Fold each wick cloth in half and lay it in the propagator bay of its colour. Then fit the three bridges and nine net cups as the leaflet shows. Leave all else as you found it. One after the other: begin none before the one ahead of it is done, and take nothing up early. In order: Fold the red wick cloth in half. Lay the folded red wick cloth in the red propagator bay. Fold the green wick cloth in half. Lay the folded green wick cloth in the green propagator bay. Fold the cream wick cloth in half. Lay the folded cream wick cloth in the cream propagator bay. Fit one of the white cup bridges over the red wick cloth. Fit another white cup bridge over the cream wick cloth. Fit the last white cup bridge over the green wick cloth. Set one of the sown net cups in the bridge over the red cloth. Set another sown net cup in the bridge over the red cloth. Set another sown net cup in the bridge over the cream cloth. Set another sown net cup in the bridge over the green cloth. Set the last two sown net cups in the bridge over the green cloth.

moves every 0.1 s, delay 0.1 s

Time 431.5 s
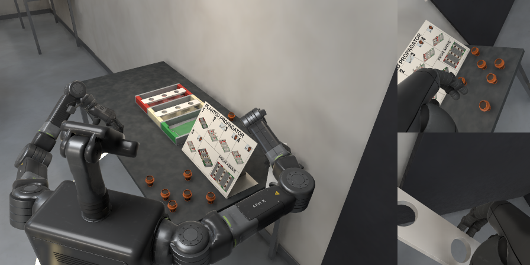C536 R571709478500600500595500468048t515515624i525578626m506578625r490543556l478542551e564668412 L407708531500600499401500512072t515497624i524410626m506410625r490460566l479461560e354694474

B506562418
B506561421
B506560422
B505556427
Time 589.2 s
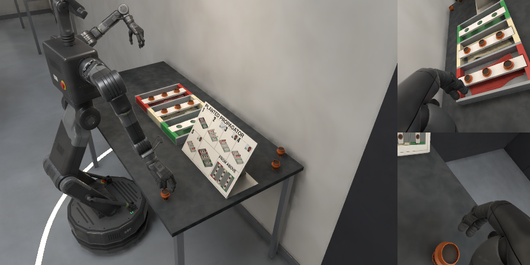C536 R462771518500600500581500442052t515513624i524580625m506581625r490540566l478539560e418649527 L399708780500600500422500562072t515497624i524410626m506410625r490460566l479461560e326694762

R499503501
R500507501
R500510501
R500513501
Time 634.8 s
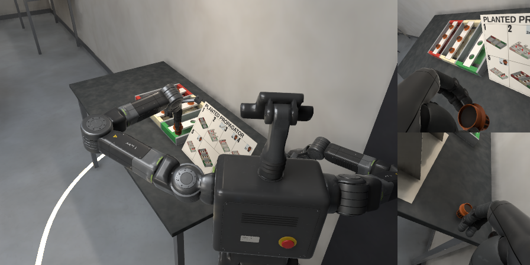C536 R606756531500600499464501593052t515513625i524580625m507580625r490540566l479539560e669698451 L477702540500600500503500400030t515478625i524433625m506432625r490457556l478458551e420656460

R500507542500497500500
R498507542501497500500
R494509540501498500500
R490510539
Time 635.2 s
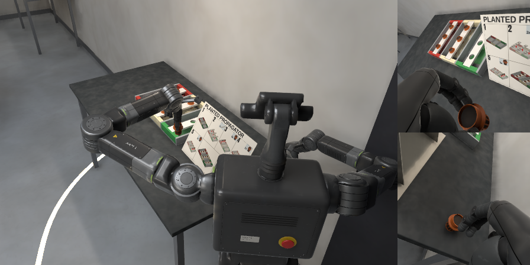C536 R605760548500600499460501592052t515513625i524580625m507580625r490540566l479539560e660699462 L477702540500600500503500400030t515478625i524433625m506432625r490457556l478458551e420656460

R487511538
R486513534
R488516527
R492518518
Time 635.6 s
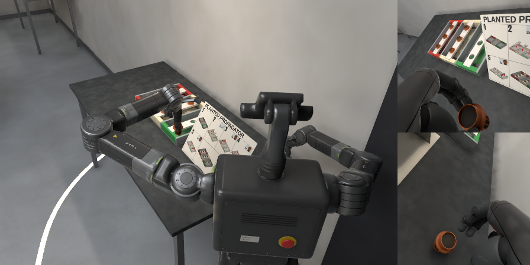C536 R601765563500600499459500591052t515513625i524580625m507580625r490540566l479539560e646702473 L477702540500600500503500400030t515478625i524433625m506432625r490457556l478458551e420656460

R495517509
R498510503
R500503500
hold
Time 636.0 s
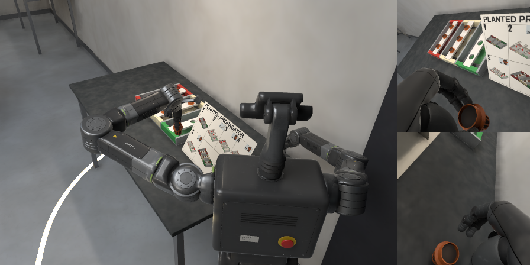C536 R598771569500600500459500591052t515513625i524580625m507580625r490540566l479539560e638705477 L477702540500600500503500400030t515478625i524433625m506432625r490457556l478458551e420656460

hold
hold
R501502499
R501505499
R501509498
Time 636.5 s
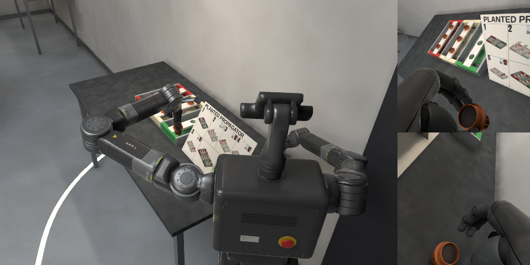C536 R598772569500600500459500591052t515513625i524580625m507580625r490540566l479539560e638705477 L477702540500600500503500400030t515478625i524433625m506432625r490457556l478458551e420656460

R501511498
R502513498
R501513499
R501510499
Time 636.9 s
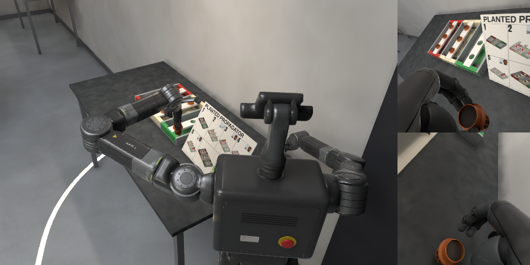C536 R598776569500600500459500591052t515513625i524580625m507580625r490540566l479539560e636707477 L477702540500600500503500400030t515478625i524433625m506432625r490457556l478458551e420656460

R501507499
R501504499
hold
hold
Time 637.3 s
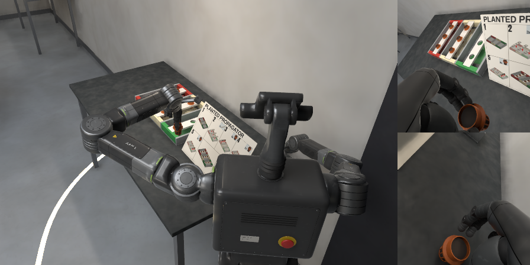C536 R599780569500600500459500591052t515513625i524580625m507580625r490540566l479539560e634709477 L477702540500600500503500400030t515478625i524433625m506432625r490457556l478458551e420656460

hold
Rt500505500i500495500m500496500
hold
Rt500505500i500495500m500496500
Rt500504500i500495500m500496500
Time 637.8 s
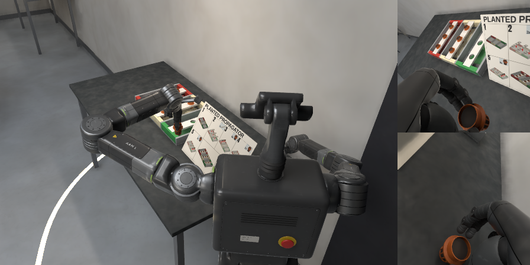C536 R599780569500600500459500591044t515517625i524576625m507577625r490540566l479539560e634709477 L477702540500600500503500400030t515478625i524433625m506432625r490457556l478458551e420656460

Rt500504500i500496500m500496500
Rt500504500i500496500m500496500
Rt500504499i500496500m500496500
Rt500505499i500496500m500496500
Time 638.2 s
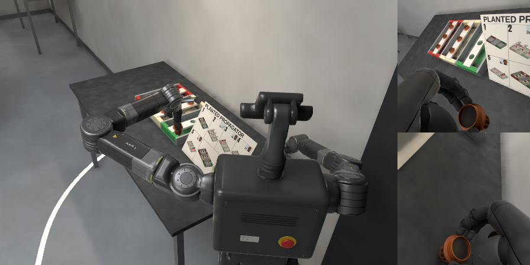C536 R599780569500600500459500591036t515521625i524571625m507572625r490540566l479539560e634709477 L477702540500600500503500400030t515478625i524433625m506432625r490457556l478458551e420656460

Rt499500500i499500500m500496500
Ri500501500m500496500 Lt499492498
Rt500501500i500499500m500499500
Rt500507499i500496499m500498499r500500498l500500498
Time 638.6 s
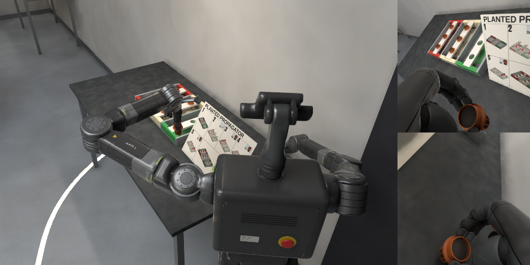C536 R598780569500600500459500591033t515521624i524570625m507569625r490540566l479539560e634709477 L477702540500600500503500400030t515478624i524433625m506432625r490457556l478458551e420656460

Rt500505499i500497499m500500499r500500497l501500497
Ri500497500m500498500
Rt500504499m500497499r500500497l501501497
Rt501505499r500500497
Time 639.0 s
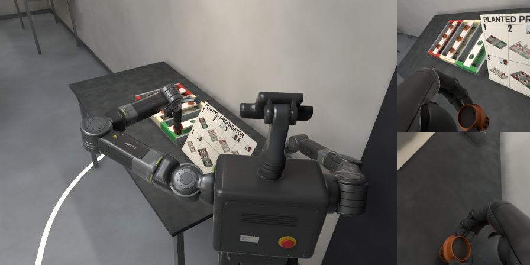C536 R599780569500600500459500591030t515523624i524568625m507570625r490540563l479539557e634709477 L477702540500600500503500400030t514478624i524433625m506432625r490457556l478458551e420656460

Rt501506499l500501498
Ri499497499r499501498l500501498 Lt501492499
Rt500506499m499496499r499501498
R501499498t501507499i499496499r500501498l500501498
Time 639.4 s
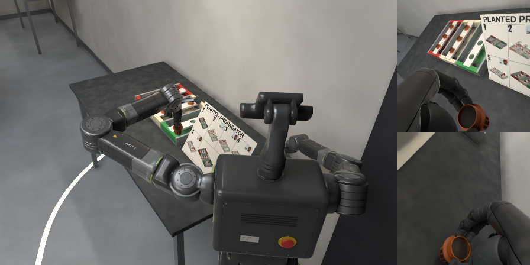C536 R599780569500600500459500591030t515524624i524568625m507569625r490541560l479540554e634709477 L477702540500600500503500400030t514478624i524433625m506432625r490457556l478458551e420656460

R501496498r500501497l500501498
R501491499t501508499m500495499e504493502
R501484499500499500500l500501498
R501480499
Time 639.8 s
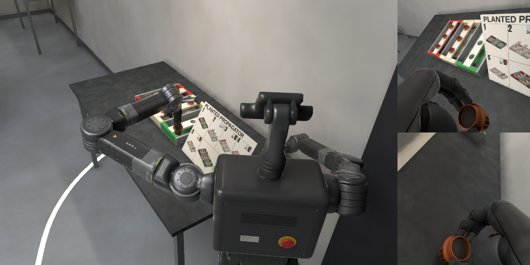C536 R599778569500600500459500591029t515524624i524568625m506569625r490542557l478542552e635708477 L477702540500600500503500400030t515478624i524433625m506432625r490457556l478458551e420656460

R501478496r500501499
R502478494
R503478492
R503480492
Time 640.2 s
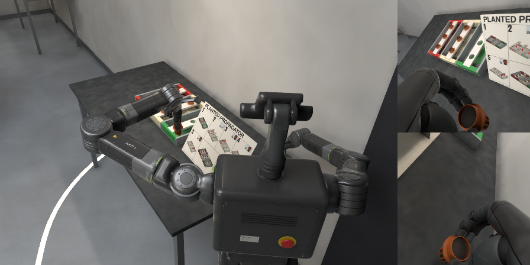C536 R599770567500600500458500591029t515524624i524568625m506569626r490543556l478542551e640704476 L477702540500600500503500400030t515478624i524433625m506432625r490457556l478458551e420656460

R503484493
R502488494
R501493496
Lt502492498
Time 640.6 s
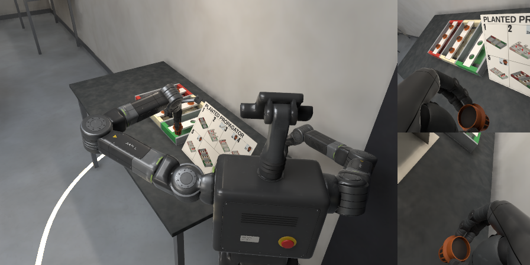C536 R600765565500600500458500591029t515524624i524568625m506569626r490543556l478542551e644702475 L477702540500600500503500400030t515478624i524433625m506432625r490457556l478458551e420656460

R501498499
Rt499508498
hold
R502498496
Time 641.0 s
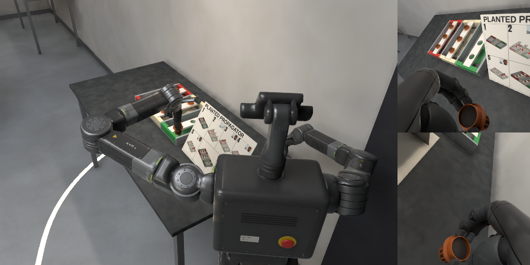C536 R600764565500600500458500591029t515524624i524568625m506569626r490543556l478542551e645702474 L477702540500600500503500400030t516478624i524433625m506433625r490457556l478458551e420656460

R504496490500501500500
R506495481500502500500
R508493474500503500500
R509492468500503500500
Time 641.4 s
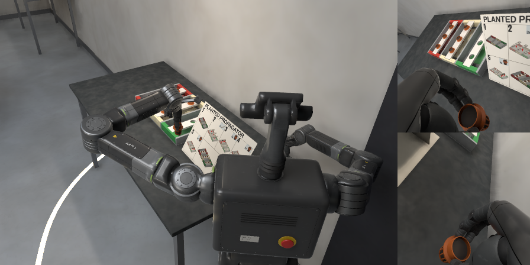C536 R601763560500600500460500592029t514524624i524568625m506569626r490543556l478542551e648701472 L477702540500600500503500400030t516478624i524433625m506433625r490457556l478458551e420656460

R510490465500503500500e528493477
R509490463500504500500t502508499 Lt499492499
R507490463500505501500
R504491462499505501500
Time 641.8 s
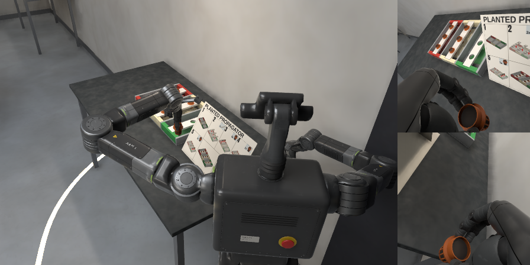C536 R605760547500600501465500594029t514524624i524568625m506569626r490543556l478542551e659699463 L477702540500600500503500400030t515478624i524433625m506433625r490457556l478458551e420656460

R502491462499505500500
R499491461500506500500
R498492461500506500500
R498492461499506500500
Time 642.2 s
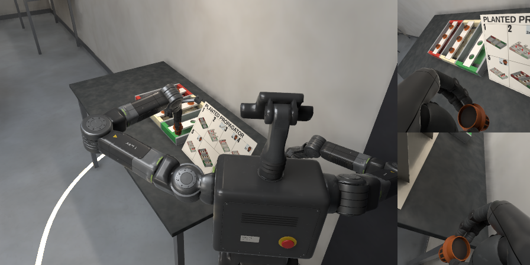C536 R605756532500600501472499596029t515524624i524568625m506569626r490543556l478542551e667699454 L477702540500600500503500400030t515478624i524433625m506433625r490457556l478458551e420656460

R498492461499506500500
R498492461500506500500e510495483
R498492461500506500500e510494483
R498492462499506500500
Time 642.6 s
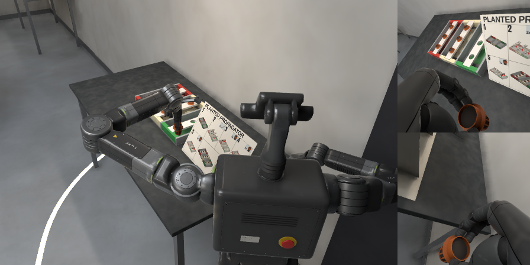C536 R604753517500600501480499598029t515524624i524568625m506569626r490543556l478542551e672698446 L477702540500600500503500400030t515478624i524433625m506433625r490457556l478458551e420656460

R498492464499506500500
R498493469500505500500
R499495476500504500500
R499496484
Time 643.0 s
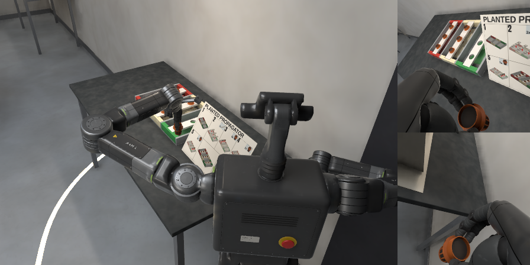C536 R603751504500600501488499599029t515524624i524568625m506569626r490543556l478542551e675696440 L477702540500600500503500400030t515478624i524433625m506433625r490457556l478458551e420656460

hold
hold
hold
hold
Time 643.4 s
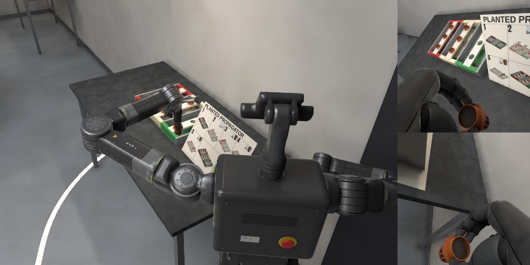C536 R603750501500600500489500599029t515524624i524568625m506569626r490543556l478542551e675696438 L477702540500600500503500400030t515478624i524433625m506433625r490457556l478458551e420656460

R500499499
B498501497
B492504489
B484508478
B476513466
